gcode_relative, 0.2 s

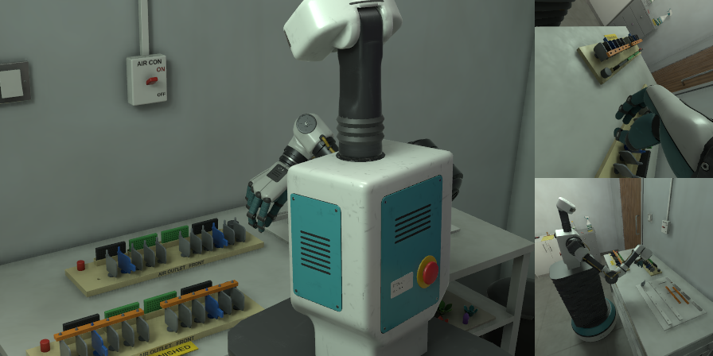R 515 -302 110, 26 9 -96, -9 99 7, 12, tips 15 33 124, 24 61 125, 6 61 125, -10 40 66, -21 39 60. Base. Camera -626 826 822, 66 -66 -35, -70 -71 2

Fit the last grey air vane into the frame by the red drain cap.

G91 G1 X-22.6 Y-40.8 Z-1.3 A-0.4 B0.1 C2.0 S12.8
